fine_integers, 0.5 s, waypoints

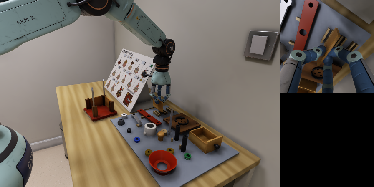R 637 109 87, 0 0 -100, 100 3 0, 2, tips 0 -10 147, 6 5 145, -6 5 145. Base. Camera 210 -494 428, 43 81 -39, 89 -46 3
63672,10916,8696,-21821,-22539,38,156,0,-1048,14668,558,533,14537,-610,540,14488,0,0,0

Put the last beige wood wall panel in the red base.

62927,11229,18975,-21374,-22868,1,310,0,703,13696,-740,-866,13438,599,-866,13486,-8,0,0
